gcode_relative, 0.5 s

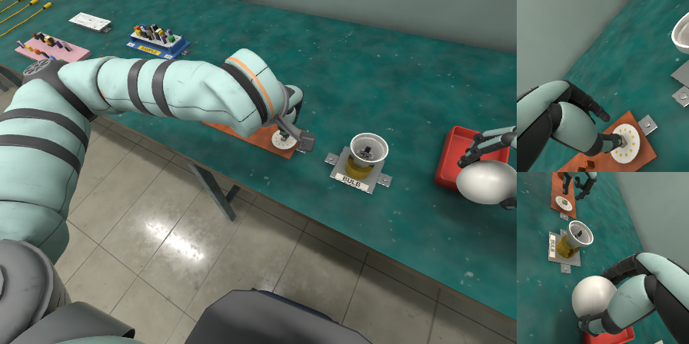R 432 -171 118, 0 0 -100, 77 63 0, 50, tips 13 10 105, 17 73 107, 3 71 105. L 497 108 63, 8 -1 -100, -99 10 -8, 11, tips 12 -23 105, 13 -56 106, 5 -36 62. Base. Camera 216 29 411, 43 25 -87, 34 -93 -11

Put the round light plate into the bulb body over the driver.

T1 G91 G1 X0.0 Y0.3 Z0.1 A0.0 B0.0 C0.0 S34.9
T2 G91 G1 X1.2 Y11.4 Z-4.7 A-0.2 B0.1 C0.4 S11.5
